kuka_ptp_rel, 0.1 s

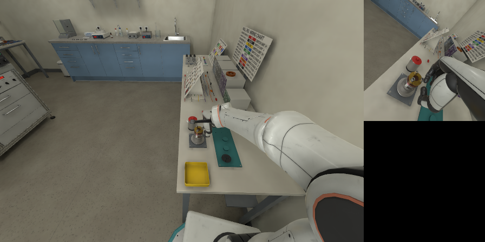R joints -16 -4 127 -16 19 10, 568 160 114, 6 1 -100, 98 20 7, 4, tips 24 49 154, 25 87 157, 9 62 105, -14 57 94, -30 56 85. Torso joints 459. Camera 21 175 682, 72 17 -68, 23 -97 0

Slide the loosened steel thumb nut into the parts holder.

PTP_REL {A1 -0.69, A2 0.13, A3 -0.23, A4 -1.37, A5 0.26, A6 1.69}
GRIP(4.9)
SET_index({index_x -0.3, index_y 0.6, index_z 1.1})
